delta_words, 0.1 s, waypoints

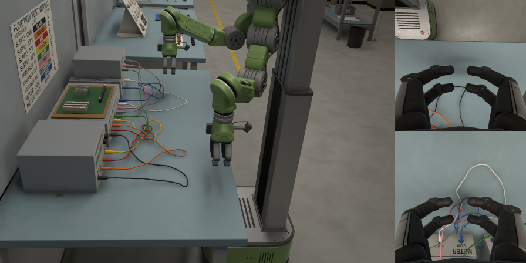R -99 665 1728, 0 100 0, 7 0 -100, 24, tips 19 -20 131, 18 20 131, -18 20 130, -18 -20 130. L 103 695 1053, 0 100 1, 6 1 -100, 20, tips 18 18 131, 18 -18 130, -18 -19 130, -18 18 131. Base. Camera 781, 2 49 87, 100 -5 0

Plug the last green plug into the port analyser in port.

done
